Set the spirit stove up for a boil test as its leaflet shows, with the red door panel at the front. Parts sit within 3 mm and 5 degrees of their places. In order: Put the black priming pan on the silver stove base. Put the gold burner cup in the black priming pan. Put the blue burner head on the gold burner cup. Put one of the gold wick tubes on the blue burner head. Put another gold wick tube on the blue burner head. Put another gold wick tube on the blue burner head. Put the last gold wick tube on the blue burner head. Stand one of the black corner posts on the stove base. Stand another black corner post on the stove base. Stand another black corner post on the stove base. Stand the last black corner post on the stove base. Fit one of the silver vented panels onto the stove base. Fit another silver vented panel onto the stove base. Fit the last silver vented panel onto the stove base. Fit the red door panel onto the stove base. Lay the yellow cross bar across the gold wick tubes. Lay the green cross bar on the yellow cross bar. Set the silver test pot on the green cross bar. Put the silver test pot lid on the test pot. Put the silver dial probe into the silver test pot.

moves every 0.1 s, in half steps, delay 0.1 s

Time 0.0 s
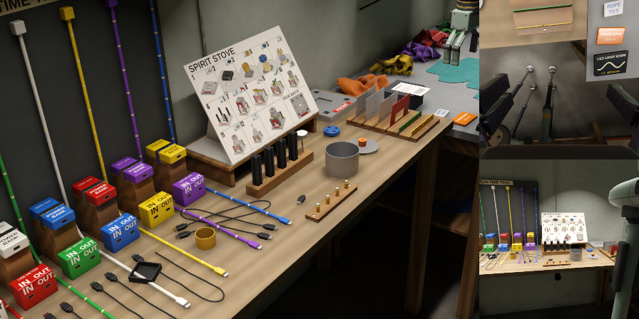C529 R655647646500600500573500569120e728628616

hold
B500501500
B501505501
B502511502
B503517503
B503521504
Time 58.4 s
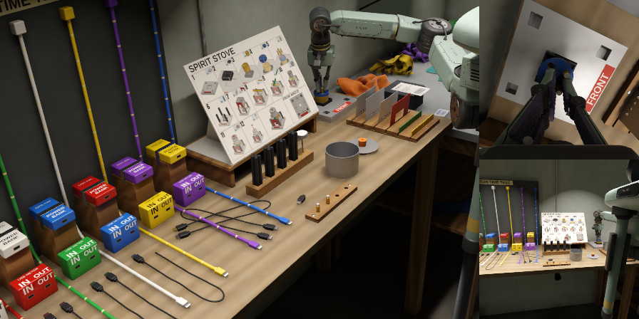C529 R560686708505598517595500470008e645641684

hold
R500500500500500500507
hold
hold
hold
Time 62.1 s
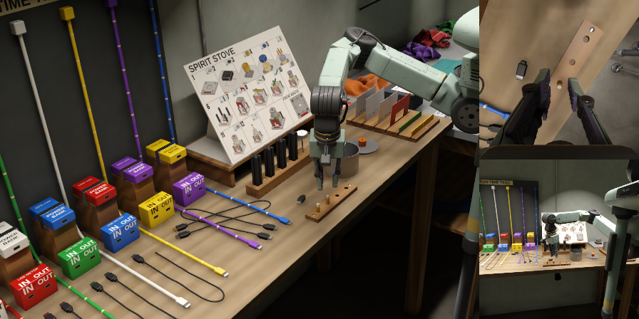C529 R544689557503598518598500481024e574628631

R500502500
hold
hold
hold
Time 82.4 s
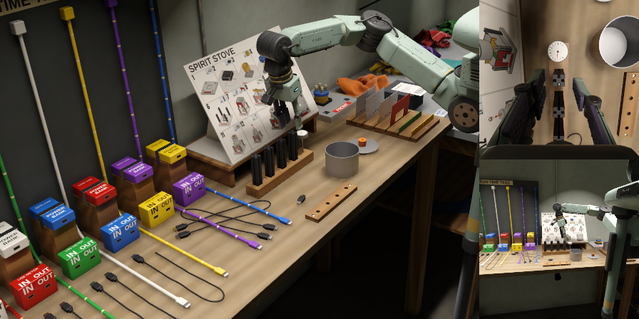C529 R526670608516597519575500434038e588622649

hold
R502514501
R502526501
R502532504
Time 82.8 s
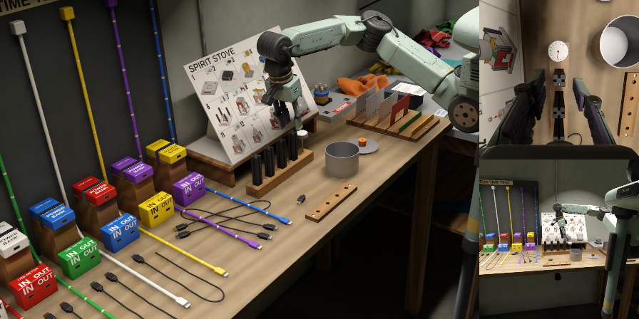C529 R526671608516597518575500434038e589623649

R500530503
R500524500
R501520498500500500474
R500514500
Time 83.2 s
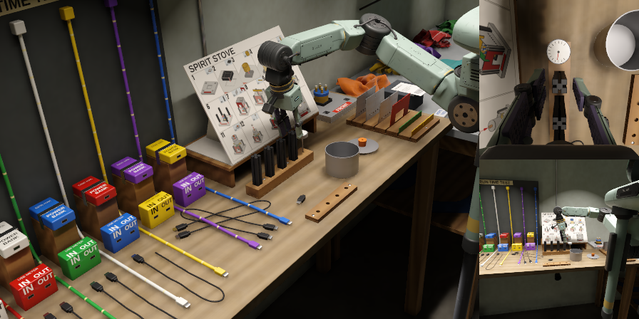C529 R526677608516597518575500434038e588625651

R500508500
R500504500
hold
hold
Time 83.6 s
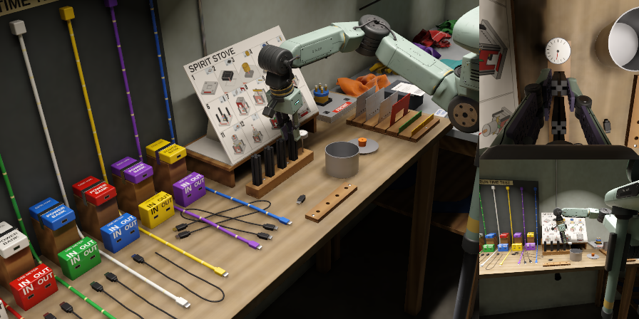C529 R526679608516597518575500434020e588626651

R500482500
R500462500
R500444500500500500490
R499434502500496500500
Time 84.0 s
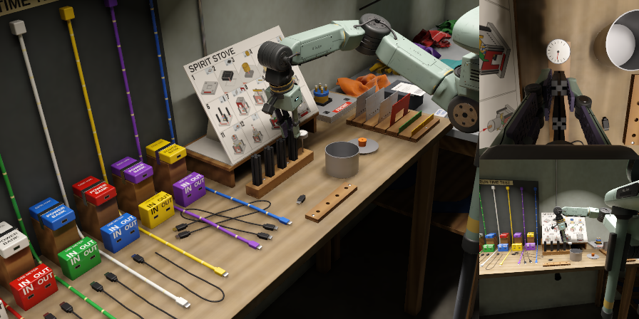C529 R526676608516597518575500434019e588625651

R499418512500480500500
R499406522500462500500
R503416535502444501500
R505432546502430501500
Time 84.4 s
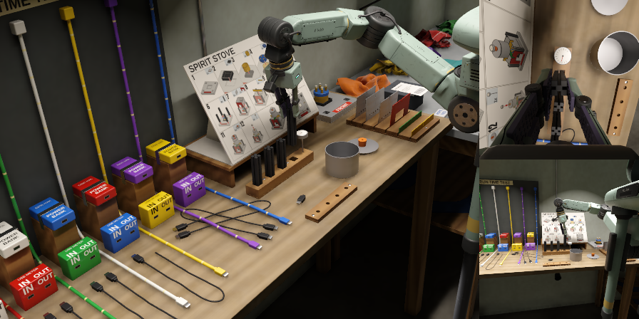C529 R526659611513597520584500445019e591619648

R511454556501424498500
R519466562501422498500
R534476568500422500500
R549478577500424500500
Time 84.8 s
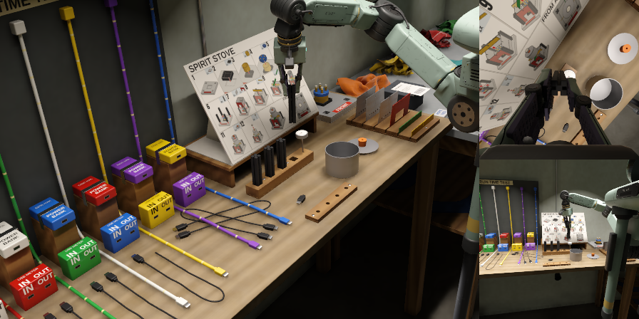C529 R527649620502597524599500489019e599617655

R563482585501432498500
R574484591501440498500
R576488595501452498500e611516556
R572492600500462497500e607516544
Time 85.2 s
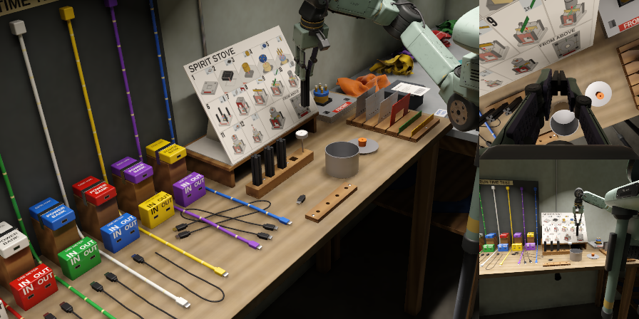C529 R541644640488597522589501546019e618622670

R566496605500470497500e610510530
R557500611501476498500e598514524
R545502617501482498500e574520518
R534506618500484500500e567510508
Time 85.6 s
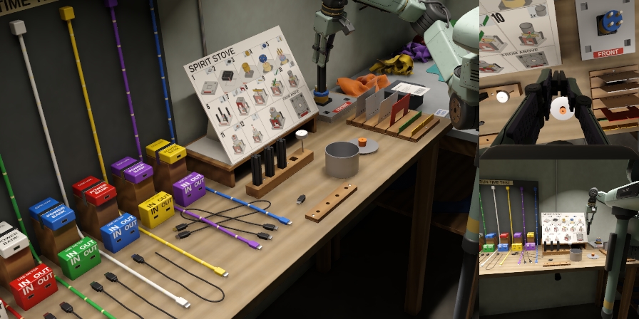C529 R556643662484597518575501566019e641625678

R523512622500488500500e552506504
R514514624503492500500
R504518624503494500500
R499524624503494500500
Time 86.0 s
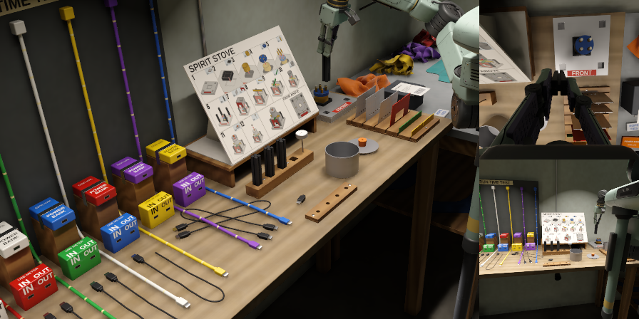C529 R562645688482597516569501572019e652628680

R494530621502494501500
R490536620
R486546615
R485558609503498500500
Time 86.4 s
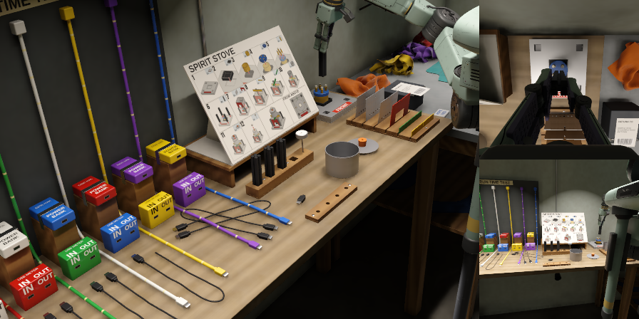C529 R561651714481597515566501575019e649633682

R486570585
R488574559
R491562528
R494544508
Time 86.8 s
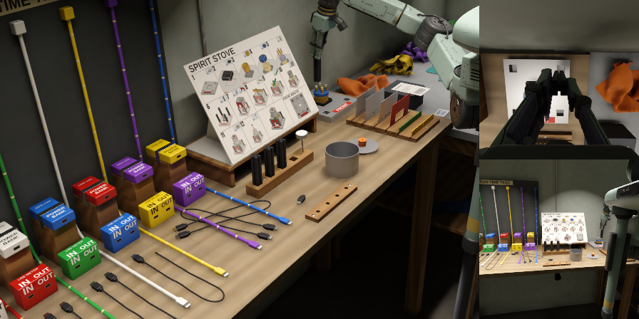C529 R560663731481597516565500576019e644640684

R497522500
hold
hold
hold
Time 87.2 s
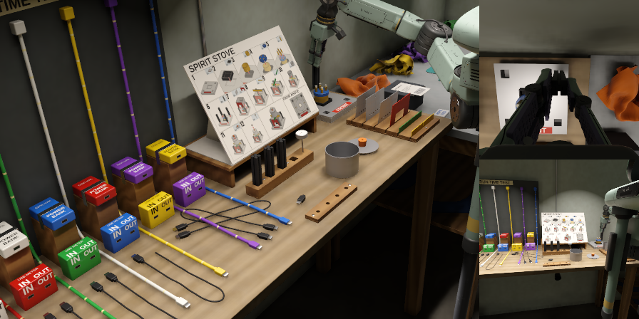C529 R559671734481597516565500576019e645643685

R500504497
R498510496
R501514496
R500514497
R501516498
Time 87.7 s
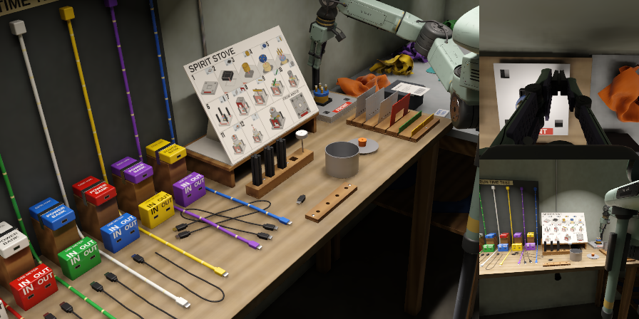C529 R559673733481597516565500576019e646644685

R498516499
R500510500
hold
hold
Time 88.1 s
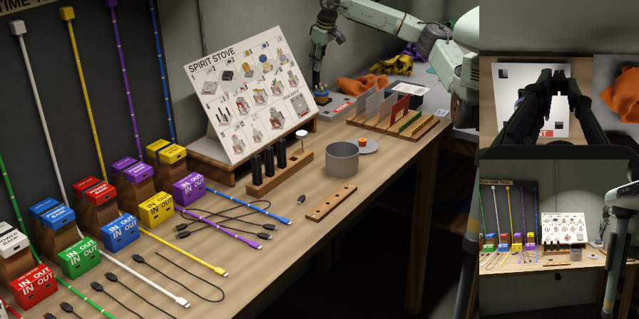C529 R559674733481597517565500576019e646645685

R500500500
R500492500
R500484500
R500478500
hold
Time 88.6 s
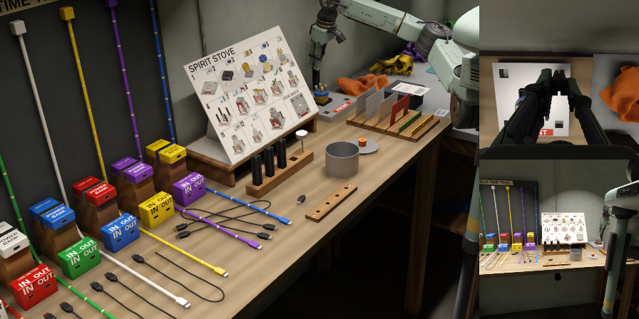C529 R559674733481597516565500576019e646645685

hold
hold
hold
R500504500
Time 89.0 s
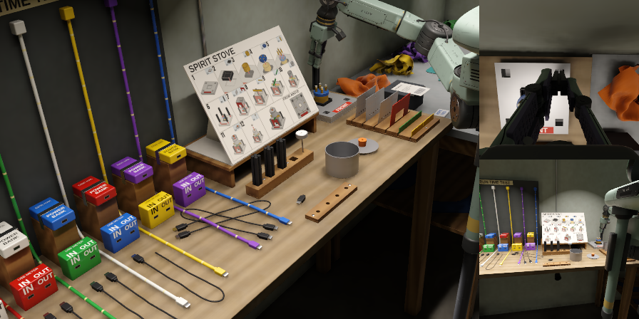C529 R559671733481597516565500576019e646644685

R500508503
R502510504
R500512503
R500514500
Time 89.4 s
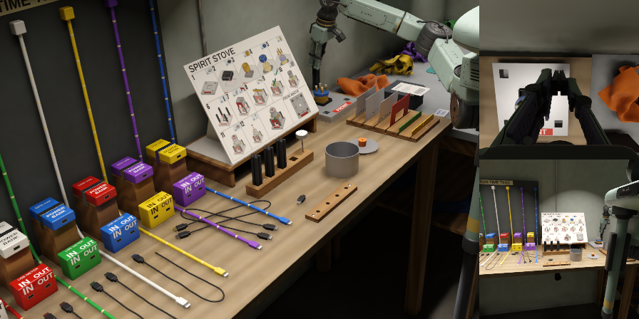C529 R559673733481597516565500576019e646644685

R500514500
R500510500
hold
hold
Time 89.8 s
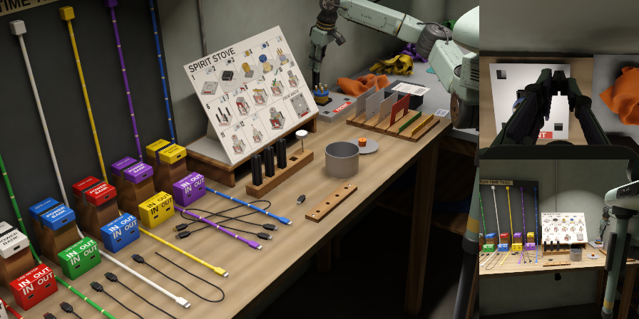C529 R559676733481597516565500576019e646646685

hold
R502508501
R500518500
R500520500
R500516500
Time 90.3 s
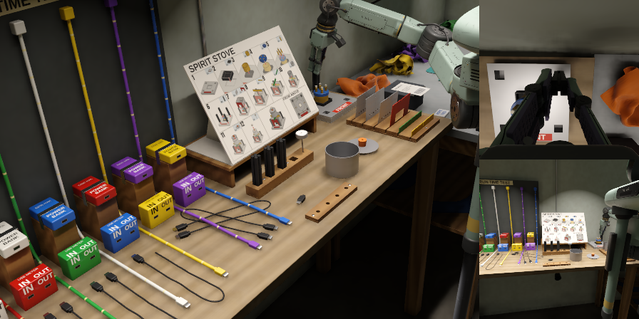C529 R559678733481597516565500576019e647647685

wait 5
R500502500
hold
hold
R500504500498500499510
